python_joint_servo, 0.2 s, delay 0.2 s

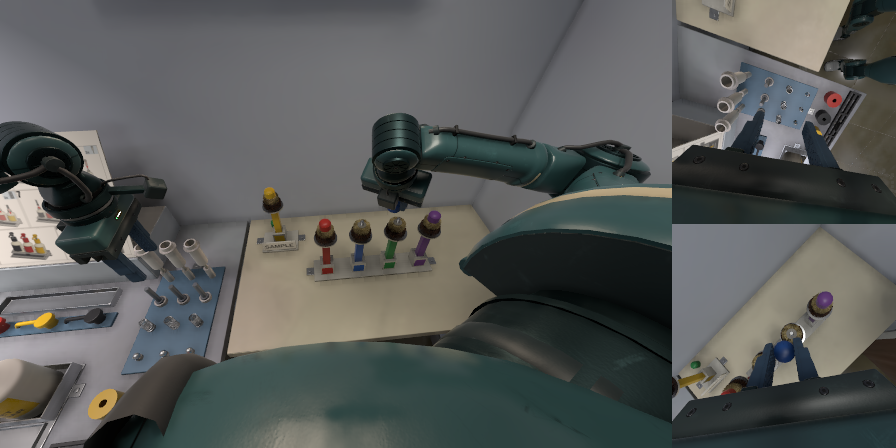R joints 50 70 -50 136 56 -113 -68, 364 -351 267, 24 -41 -88, -86 -51 0, 26. L joints 103 30 -107 93 -80 79 -49, 485 119 259, 0 0 -100, -94 34 0, 54. Torso joints 491. Base. Head -31 47. Camera 97 -41 618, 58 -35 -73, -52 -85 0
right.servo_j([0.880, 1.216, -0.879, 2.369, 0.971, -1.975, -1.189])
right.gripper.move(0.026)
left.servo_j([1.791, 0.521, -1.868, 1.626, -1.391, 1.376, -0.862])
left.gripper.move(0.054)
torso.move(0.491)
base.move(0.000, 0.000, 0.000)
head.move(-0.547, 0.822)

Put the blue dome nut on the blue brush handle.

right.servo_j([1.045, 1.065, -1.134, 2.273, 0.890, -1.894, -1.237])
right.gripper.move(0.014)
left.servo_j([1.791, 0.521, -1.868, 1.626, -1.391, 1.375, -0.862])
